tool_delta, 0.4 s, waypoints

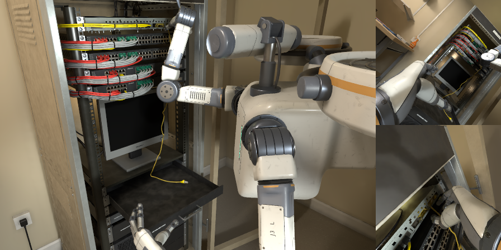R -73 36 1175, -67 36 65, 65 -13 75, 17, tips 15 24 124, 16 69 125, 6 43 75, -10 40 67, -21 39 60. L -92 549 630, 17 -10 98, 92 37 -13, 96, tips 15 12 123, 21 -106 124, 4 -106 125, -13 -107 122, -28 -104 102. Camera 765, 0 38 93, 100 0 0

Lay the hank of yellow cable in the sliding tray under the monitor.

R501500514500499501500t500500500i500500500m500500500r500500500l500500500 L500500500
